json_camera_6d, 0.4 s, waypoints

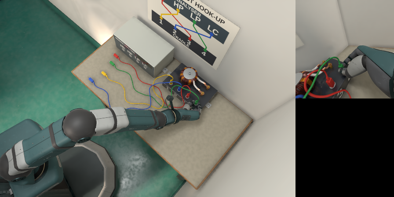R 225 24 1082, 40 -50 77, 88 43 -18, 1, tips 16 35 124, 16 57 125, 6 45 63. Camera 1087, -2 -35 -94
{"arm": {"position": [0.225, 0.024, 1.082], "rotation": [0.243, -0.753, -0.612, 0.883, 0.433, -0.182], "gripper": 0.001, "thumb": [0.016, 0.035, 0.124], "index": [0.016, 0.057, 0.125], "middle": [0.006, 0.045, 0.063]}}

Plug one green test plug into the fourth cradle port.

{"arm": {"position": [0.224, 0.028, 1.094], "rotation": [0.252, -0.753, -0.609, 0.883, 0.436, -0.175], "gripper": 0.000, "thumb": [0.019, 0.065, 0.110], "index": [0.022, 0.027, 0.109], "middle": [0.006, 0.045, 0.063]}}
